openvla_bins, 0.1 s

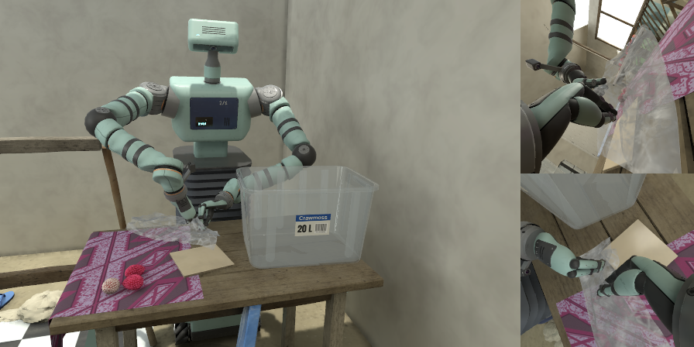R -230 135 1108, -22 38 90, 53 82 -21, 0, tips 12 35 106, 13 47 106, 5 37 53. L -185 174 1126, -17 88 -45, 55 46 69, 0, tips 12 -38 104, 18 -43 106, 3 -41 105. Camera 1109, 2 -97 -24

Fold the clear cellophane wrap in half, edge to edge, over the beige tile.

128 128 128 128 128 128 0 128 128 128 128 128 128 128 128 128 128 128 128 128 128 128 0 128 128 128 128 128 128 128 128 128
